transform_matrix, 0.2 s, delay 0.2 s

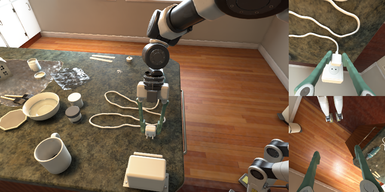R 354 8 410, 0 0 -100, 0 100 0, 124. L 444 634 63, -30 28 -91, -70 -71 1, 34. Camera 184 864 556, 57 -44 -70, -61 -79 0
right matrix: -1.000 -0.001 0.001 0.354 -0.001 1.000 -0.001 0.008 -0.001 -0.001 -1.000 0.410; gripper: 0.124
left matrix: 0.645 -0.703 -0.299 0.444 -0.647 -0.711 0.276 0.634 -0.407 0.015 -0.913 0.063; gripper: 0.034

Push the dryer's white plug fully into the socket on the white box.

right matrix: -1.000 -0.001 0.001 0.354 -0.001 1.000 0.000 0.007 -0.001 0.000 -1.000 0.410
left matrix: 0.647 -0.702 -0.299 0.439 -0.644 -0.712 0.278 0.638 -0.408 0.012 -0.913 0.059; gripper: 0.000
